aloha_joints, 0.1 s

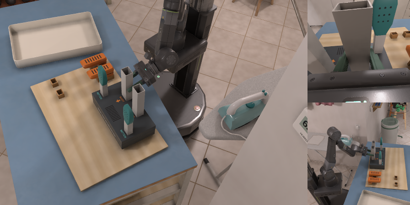R joints -32 33 117 -121 51 153, 566 185 165, 92 -20 -34, -22 -98 0, 43. Torso joints 422. Base. Camera 1171 887 1278, -45 -40 -80, -72 69 6
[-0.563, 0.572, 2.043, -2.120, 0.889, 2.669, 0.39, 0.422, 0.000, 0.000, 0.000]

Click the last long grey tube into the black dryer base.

[-0.562, 0.597, 2.047, -2.141, 0.904, 2.700, 0.30, 0.422, 0.000, 0.000, 0.000]
